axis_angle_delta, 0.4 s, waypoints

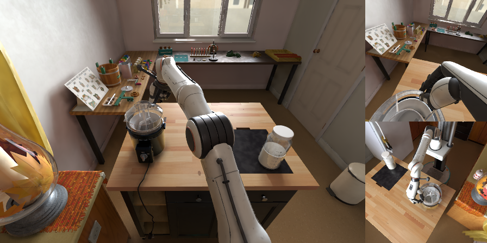R 833 332 1164, -8 41 -91, 98 -13 -15, 0, tips 24 55 177, 34 72 178, 9 75 176, -15 61 80, -31 60 72. Base. Head 0 38. Camera 30 158 1663, 79 0 -62, 0 -100 0

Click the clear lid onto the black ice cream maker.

position: -0.1 0.1 -1.2; rotation: 0.56 0.82 0.15 1.3; thumb: -0.4 3.9 -1.8; index: -0.5 -1.7 -0.7; middle: -0.2 -1.4 -0.8; ring: 0.0 0.0 0.0; little: 0.1 0.0 0.0
